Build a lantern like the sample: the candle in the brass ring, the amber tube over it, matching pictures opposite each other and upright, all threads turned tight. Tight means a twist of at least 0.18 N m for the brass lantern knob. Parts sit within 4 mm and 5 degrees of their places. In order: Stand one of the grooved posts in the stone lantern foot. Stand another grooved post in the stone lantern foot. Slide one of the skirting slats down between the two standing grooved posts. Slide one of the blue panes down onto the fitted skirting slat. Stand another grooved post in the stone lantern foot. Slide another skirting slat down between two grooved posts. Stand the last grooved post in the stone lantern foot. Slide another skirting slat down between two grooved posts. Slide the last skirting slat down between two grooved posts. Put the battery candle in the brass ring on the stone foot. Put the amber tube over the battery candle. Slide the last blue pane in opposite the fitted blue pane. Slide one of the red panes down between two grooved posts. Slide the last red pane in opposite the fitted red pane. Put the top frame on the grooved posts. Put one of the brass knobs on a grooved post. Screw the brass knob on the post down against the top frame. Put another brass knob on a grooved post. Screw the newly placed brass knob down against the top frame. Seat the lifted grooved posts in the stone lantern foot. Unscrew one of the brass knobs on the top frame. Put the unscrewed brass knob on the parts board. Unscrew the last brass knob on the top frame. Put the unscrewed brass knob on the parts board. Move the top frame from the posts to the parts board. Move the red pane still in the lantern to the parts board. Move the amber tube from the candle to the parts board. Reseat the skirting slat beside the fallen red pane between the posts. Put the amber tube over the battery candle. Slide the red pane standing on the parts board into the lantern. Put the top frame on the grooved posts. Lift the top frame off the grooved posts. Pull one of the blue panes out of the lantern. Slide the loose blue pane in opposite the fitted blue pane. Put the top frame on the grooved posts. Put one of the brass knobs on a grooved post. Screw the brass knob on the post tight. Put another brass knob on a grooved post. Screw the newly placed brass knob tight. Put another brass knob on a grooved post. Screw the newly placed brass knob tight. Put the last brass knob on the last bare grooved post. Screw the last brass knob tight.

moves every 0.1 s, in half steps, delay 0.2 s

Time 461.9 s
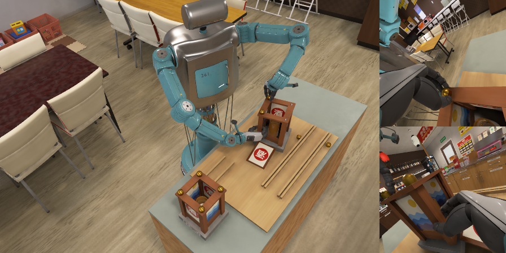C547 R568794511546534582587501451018t516529624i521562625m505563626e469737497 L583763539500600500528500404018t515469624i524437625m506436625e619695571

L499498502498390499500i498507498m499507498e536506589
L499498502500390500500t502487496
L501500503499388502500t502488497i499506498m500506498e527504601
L501500503499388502500t502489497
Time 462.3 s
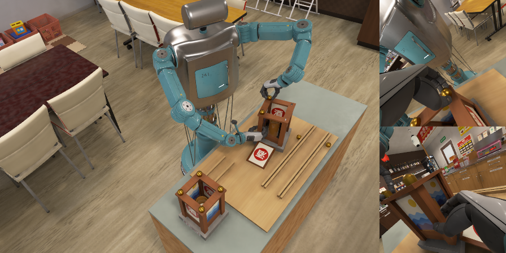C547 R568794511546534582587501451018t516529624i521562625m505563626e469737497 L583763539501600500589499455018t515469624i524437625m506437625e627698588

L500498500500392500500t502490497m500505498
L500500500500402500500t502491498i499505499e501504580
L499500502500410500500t501492498i499504499m500504499
L497498501499442502500t500497500i499502500m500501500
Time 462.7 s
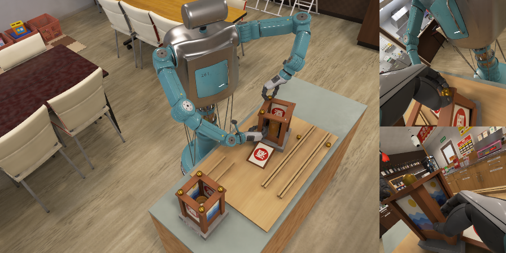C547 R568794511546534582587501451018t516529624i521562625m505563626e469737497 L584763539501600500594499534018t515470624i524437625m506437625e631699609

L498498499499482502500t499500500i500500499m501500500
L503500499500530500500t500501500i500499500m500499500e503508482
L503500499501570498500t500501500i500498500m500498500
L500500500502596501500t500502500i500498500m500497500
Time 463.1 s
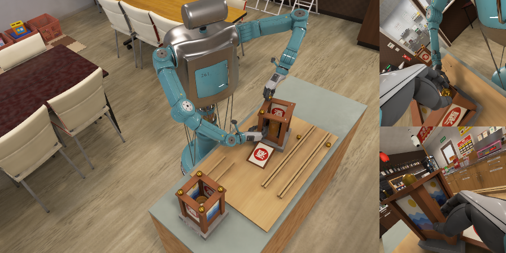C547 R568794511546534582587501451018t516529624i521562625m505563626e469737497 L583763539500600500572500570020t515471624i524437625m506436625e631700618

L498500499502606501500t500504500i500496500m500495500
L498500499500610500500t500505500i500495500m500495500
L499500497500612500500
L499500497500612500500i499498500
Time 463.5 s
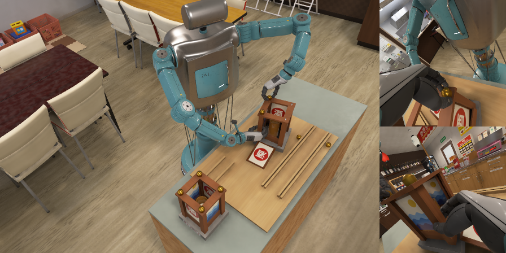C547 R568794511546534582587501451018t516529624i521562625m505563626e469737497 L584763539500600501599500515025t515473624i525434625m506433625e631700604

L498500499500612500500e468496406
L500502500500612500500e462482412
Rt504520493i499487495m499492496 L500500500500610500500
L498500499499610497500t501497500i500501500m500501500e463486436
